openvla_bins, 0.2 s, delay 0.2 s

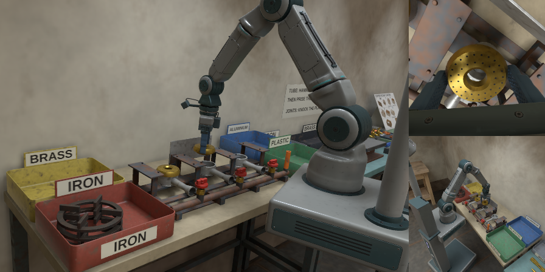R 1 39 1258, -11 96 27, 13 -25 96, 79. Base. Camera 470, 9 -96 -26

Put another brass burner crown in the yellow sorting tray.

97 129 109 124 153 139 154 128 128 128
